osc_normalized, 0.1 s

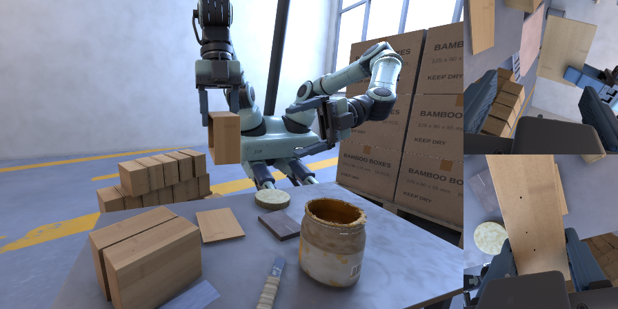R 383 -372 236, 18 -2 -98, -9 -100 0, 53. L 419 -200 205, -3 -96 -26, 0 -26 97, 94. Camera 867 -486 292, -93 27 -26, 28 96 -1

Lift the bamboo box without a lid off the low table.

[0.006, 0.082, 0.002, 0.001, 0.000, 0.020, 0.07, 0.019, -0.086, 0.011, -0.101, 0.009, -0.002, -1.00]
